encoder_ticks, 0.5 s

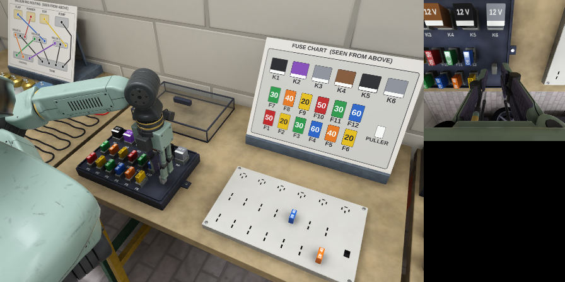R joints -75 105 62 133 60 99 -65, 527 20 71, 0 0 -100, 1 -100 0, 26. Torso joints 584. Base. Camera 80 -411 675, 65 39 -65, 47 -88 -5
1193,3243,2759,3561,2729,3170,1313,26,584,0,0,2048

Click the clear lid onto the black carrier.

1230,3262,2763,3417,2742,3224,1580,32,583,0,0,2048
